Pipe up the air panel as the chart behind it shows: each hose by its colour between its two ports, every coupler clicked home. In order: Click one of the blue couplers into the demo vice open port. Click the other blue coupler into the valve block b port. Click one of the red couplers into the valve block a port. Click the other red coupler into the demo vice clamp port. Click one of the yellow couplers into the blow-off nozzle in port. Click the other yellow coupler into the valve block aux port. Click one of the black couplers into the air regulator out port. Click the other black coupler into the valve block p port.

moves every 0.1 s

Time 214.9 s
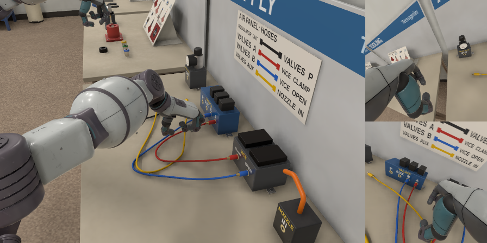C534 R498649458497598517597499523029t524523636i525591636m509554593e430581334 L403597585500600500435500424013t524465633i526418635m508446593e285581607

R500501540500506500500t500510495i501491497e518491539
R500502543500506500500t500509499i501495500e517490541
R501501544500506500500i500495500
R501502543500506500500i500497500
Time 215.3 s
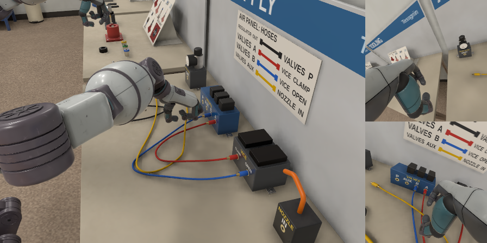C534 R498650477498598517599500513015t524533634i525583635m509554593e437577352 L403598585500600500435500424013t524465633i526418635m508446593e285581607

R500503542500506500500t500495499i500496499
R500504541500506499500t500500498i501492497m500500497
R501507537500506499500t500500499i500500501m499500500e509497541
R501511533500506500500t500503500i499502501m500500501
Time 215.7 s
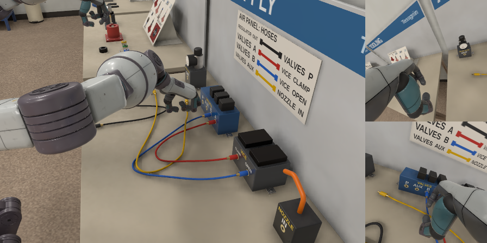C534 R499652492499598517600500505013t524533632i526578634m509554591e442576371 L403598585500600500435500424013t524465633i526418635m508446593e285581607

R501513529500505500500t500502501i499504501
R500514524500504499500
R501510516500503499500
R500506509500502499500
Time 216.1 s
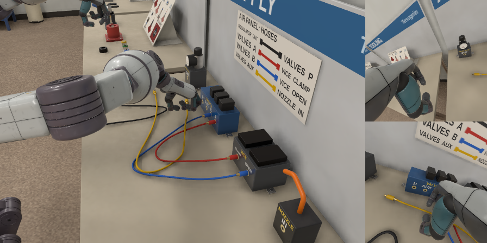C534 R499657503500599517600500499013t524535633i526582635m509554593e445578383 L403598585500600500435500424013t524465633i526418635m508446593e285581607

R500502504
R500501502
hold
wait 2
R498500505
